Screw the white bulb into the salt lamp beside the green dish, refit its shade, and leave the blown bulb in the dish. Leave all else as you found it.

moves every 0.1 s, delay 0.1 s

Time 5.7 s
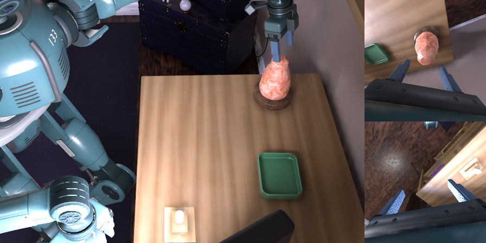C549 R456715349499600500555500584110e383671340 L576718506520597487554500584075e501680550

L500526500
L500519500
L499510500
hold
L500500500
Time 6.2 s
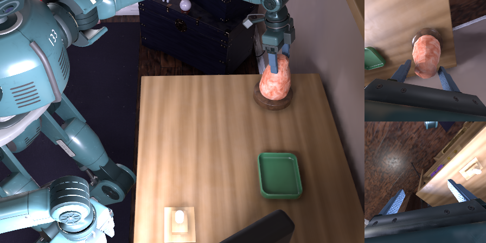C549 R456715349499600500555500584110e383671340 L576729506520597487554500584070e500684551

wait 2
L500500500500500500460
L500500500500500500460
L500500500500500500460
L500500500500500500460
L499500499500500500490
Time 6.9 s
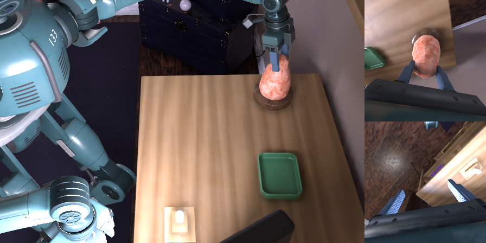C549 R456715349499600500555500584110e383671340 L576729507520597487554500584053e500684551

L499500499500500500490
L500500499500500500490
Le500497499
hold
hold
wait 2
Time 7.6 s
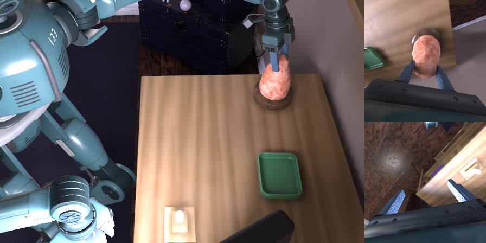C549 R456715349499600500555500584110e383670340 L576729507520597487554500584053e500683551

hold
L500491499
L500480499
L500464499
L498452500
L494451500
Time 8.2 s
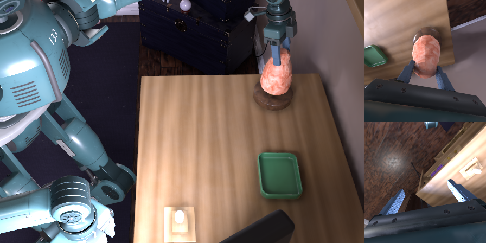C549 R456715349499600500555500584110e383670340 L576720506520597487554500584053e501682550

L486459500
L470475499
L456492499
L449501499
L447503499
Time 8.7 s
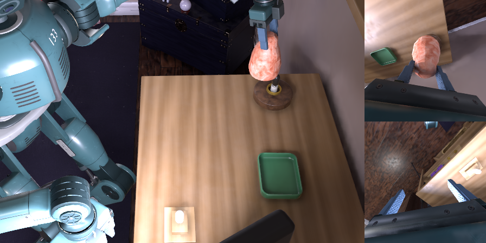C549 R457715349499600500555500584110e383670340 L562708506521597487554500584053e497679556

L448505499
L450509499
L457519499
L465530499
L479539499
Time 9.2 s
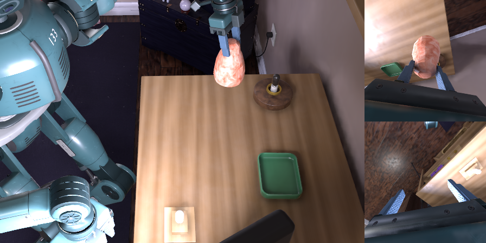C549 R456715349499600500555500584110e383670340 L535718506521597487554500584053e482683572

L492540500
L498533500
L499523501
L499514500
L499509500
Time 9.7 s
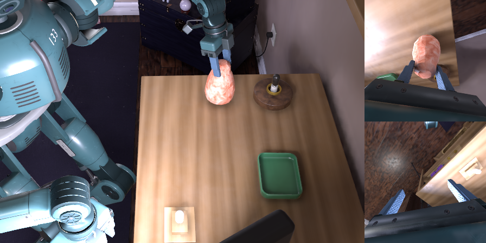C549 R456715349499600500555500584110e383670340 L533735506520597487554500584053e480684574

L499502500
L499498500
hold
hold
L500500500500500500519
hold
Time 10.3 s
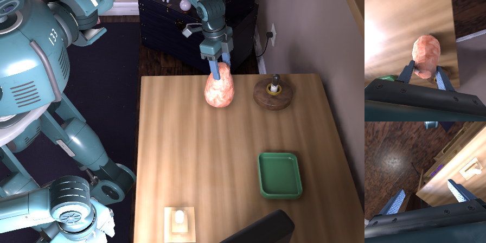C549 R456715349499600500555500584110e383670340 L533737505520597487554500584053e480684574

hold
hold
hold
L499501500
L499495500
L500485500
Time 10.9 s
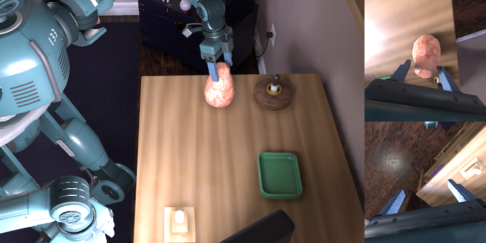C549 R456715349499600500555500584110e383670340 L533736505520597487554500584072e480684574

L504474500500501500494
L511467500501504501500
L521472500503509502496
L530487500504514503500
L536499501505517503496
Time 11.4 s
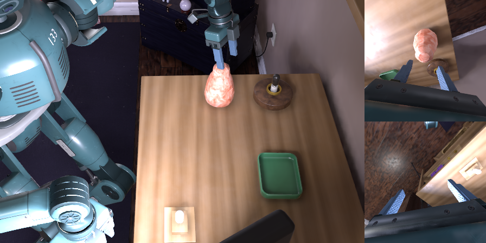C549 R456715349499600500555500584110e383670340 L538724505518597487559499580062e483683571

L537504501505518503500
L537506501505519503496
L537508501505519503500
L536513502505519503497
L533518502505519503500
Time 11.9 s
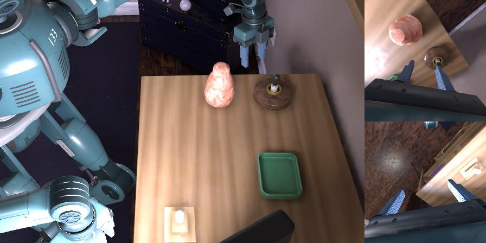C549 R456715349499600500555500584110e383670340 L557725506508599491583498556054e496684558

L531521501505518502496e519501469
L530521501505517502500
L525518502505515502500
L517514502504511501500
L511509501502518500500
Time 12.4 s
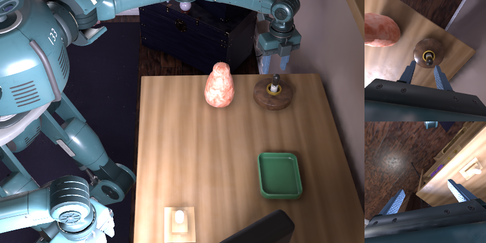C549 R456715349499600500555500584110e383670340 L574736507500600499597500525047e506686538

L505504501501533500500
L501501500500546500500
L500500500500550500500
L500500500500550500500e500497501
L500500500500551500500
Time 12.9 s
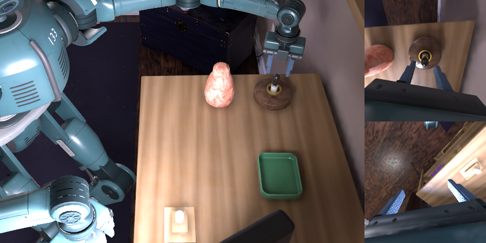C549 R456715349499600500555500584110e383670340 L575737507500600500590500457047e507686537

L500499500500551500500
L500499500500550500500
L500500500500550500500
L500500500500550500500
L500500500500540500500
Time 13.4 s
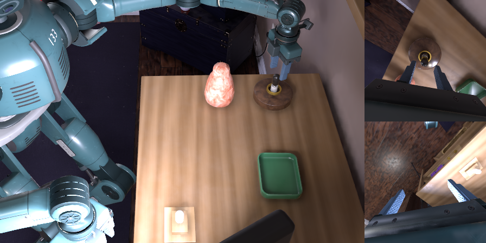C549 R456715349499600500555500584110e383671340 L576737507500600500529500404047e507686537

L500500500500520500500
hold
hold
hold
hold
L500507501500500500495e500498501
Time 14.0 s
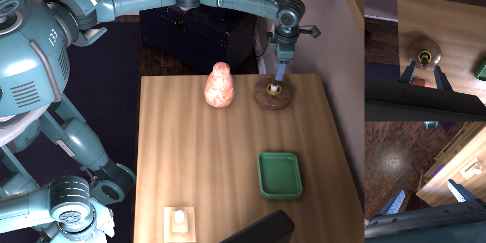C549 R456715349499600500555500584110e383671340 L576737507500600500493500400047e507686537

L499515501500500500489
L499520501
L499522500500500500497
L500519500
L500515500
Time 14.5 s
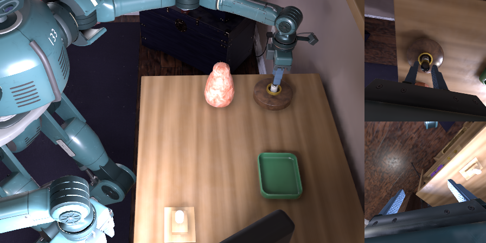C549 R456715349499600500555500584110e383670340 L575746507500600500493500400033e507689537

L500507500
L500502500
hold
L500500500500500500481
hold
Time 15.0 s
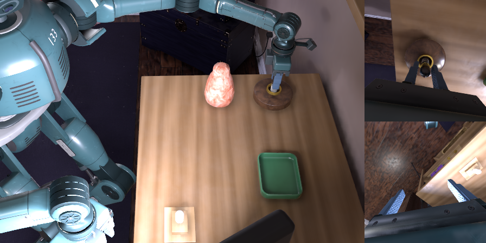C549 R456715349499600500555500584110e383670340 L575749507500600500493500400032e507690537

hold
hold
L500500500500487500500
L500500500500465500492
L500500500500449500500
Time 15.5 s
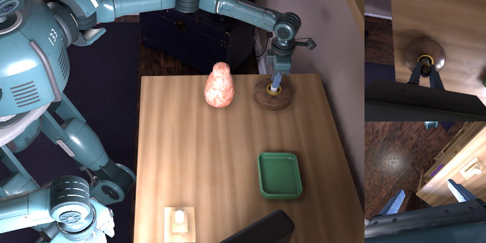C549 R456715349499600500555500584110e383670340 L575749507500600500507500400021e507690537

L500500500500444500500
L500500500500443500500e501498499
L500500500500443500500
L500500500500442499500
L500500500500443499500
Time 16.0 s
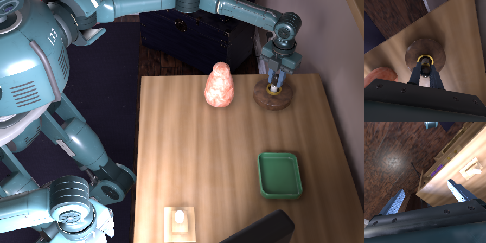C549 R456715349499600500555500584110e383670340 L575749507500600500589500454021e507690537

L500500500500443500500
L500500500500444500500e500498500
L500500500500443499500
L500500500501443500500
L499500500501444500500
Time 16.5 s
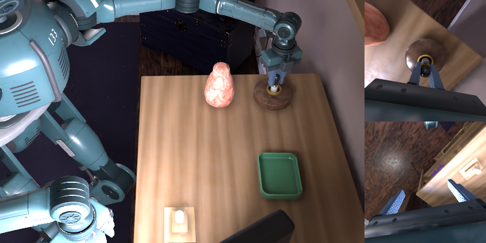C549 R456715349499600500555500584110e383671340 L575748507500600500589500545021e507690537

L499500500500442499500
L499500500500443500500e501498500
L499500500501442500500
L499500500501442500500
L499500500500443500500
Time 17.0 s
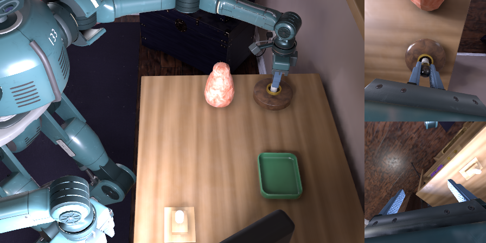C549 R456715349499600500555500584110e383670340 L575748507500600500495500600021e507690537

L499499499500443500500
L499499499501444500500e499498500
L499499499501443500500
L500500499500443500500
L500500499500442500500
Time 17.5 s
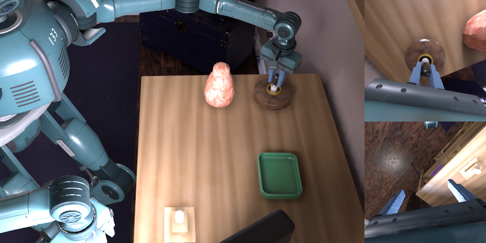C549 R456715349499600500555500584110e383670340 L575748507500600500411500546021e506691537

L500499499501442500500e500497499
L500499499500443500500
L500499499500443500500
L500499499501456500500
L500499499500478500500
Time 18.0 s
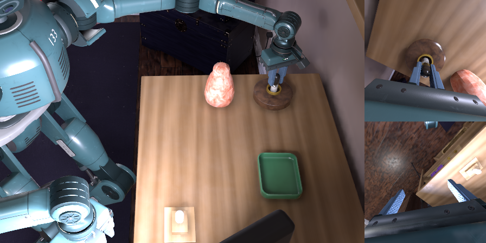C549 R456715349499600500555500584110e383671340 L575748507500600500415500447021e507691537

hold
hold
L500500499500500500510
hold
hold
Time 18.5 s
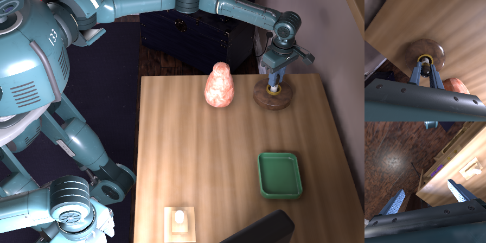C549 R456715349499600500555500584110e383671340 L575748507500600499421500438024e506691537

hold
L500500501501504500500
L500500500501523500500
L500500500500545500500
L500500500500555501500
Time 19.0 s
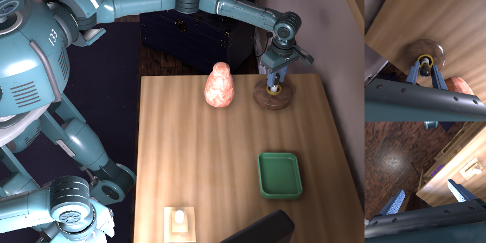C549 R456715349499600500555500584110e383671340 L575748507500600500409500458031e507691537

L500500501500556501500e501496499
L500500500500557500500
L500499500500557500500
L500500500500557501500
L500500500500557501500
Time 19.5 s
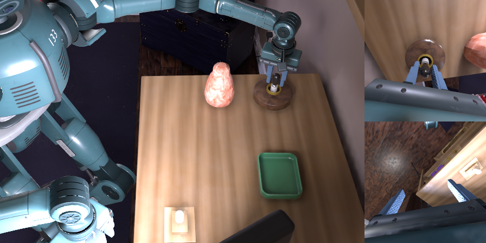C549 R456715349499600500555500584110e383671340 L575748507500600500417500557031e507690537

L500500500500558500500
L500500500500558500500e501496500
L500500500500558501500
L500500500500556501500
L500501500500557500500
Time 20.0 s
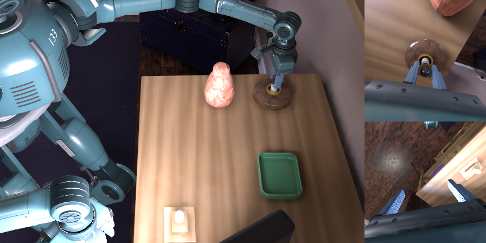C549 R456715349499600500555500584110e383670340 L575748507500600500498500600031e507690537

L500500500500557500500
L500499500500557500500
L500500500500557501500
L500500500500557501500e500497499
L500500500500557500500
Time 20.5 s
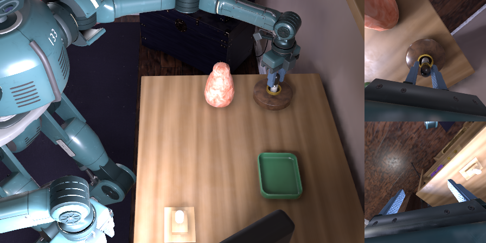C549 R456715349499600500555500584110e383670340 L575748507500600500590500543031e507690537

L500500500500558500500
L500501500500557500500
L500500500500557500500
L500499500500557500500e501497500
L500500500500557500500
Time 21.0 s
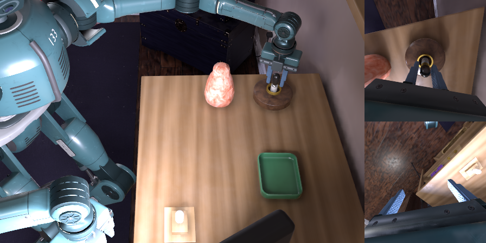C549 R456715349499600500555500584110e383670340 L575748507500600500582500443031e507690537

L501500500500556500500
L500501501500551500500
L500500500500544501500
L500500500500532500500
L500500499500519500500
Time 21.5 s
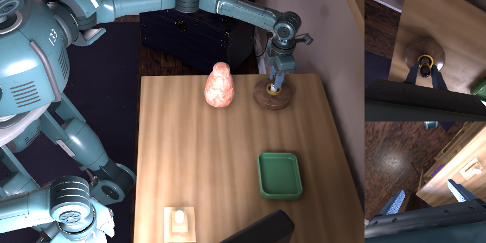C549 R456715349499600500555500584110e383670340 L575748507500600500506500400031e507690537

L500500500500509500500
L500500500500503500500
hold
L500500500500500500483
L500500500
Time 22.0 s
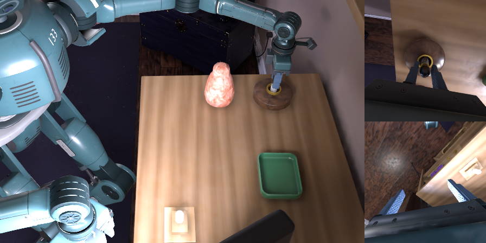C549 R456715349499600500555500584110e383670340 L575748507500600500493500400031e507690537

hold
hold
L500500499500496500500
L500500499500477500492e501497499
L500500499500456500500
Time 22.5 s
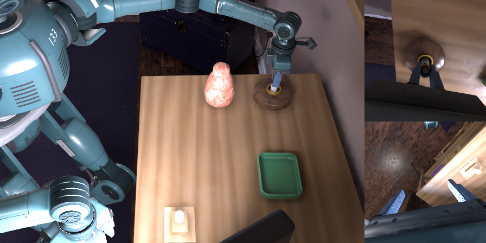C549 R456715349499600500555500584110e383670340 L575748507500600500495500400021e507690537

L500500500500445500500
L500500499500443500500
L500500499500442500500
L500500499500442500500e501498499
L500499499500443499500
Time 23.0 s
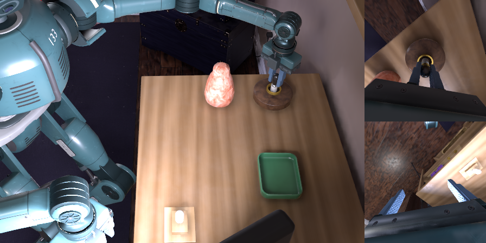C549 R456715349499600500555500584110e383671340 L575748507500600500583500445021e507690537

L500499499500443499500
L500499499500443500500
L500499499500442500500
L500499499500443499500e500498501
L500499499500443499500
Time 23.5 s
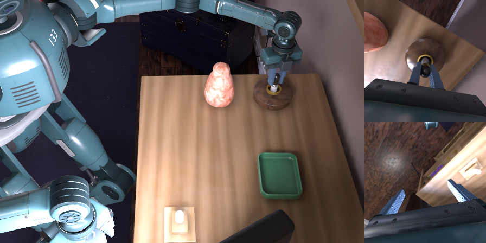C549 R456715349499600500555500584110e383670340 L575748507500600500589500545021e506690537

L500499499500443500500
L500499499500443500500
L500499499501443500500e501498498
L500499499501443500500
L500499500500442499500
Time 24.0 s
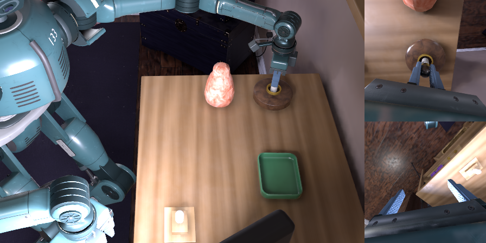C549 R456715349499600500555500584110e383671340 L575748507500600500506500600021e507690537

L500499500500443499500
L500499500500444500500
L500499500501443500500e501498498
L500499500501442500500
L500499500500443500500
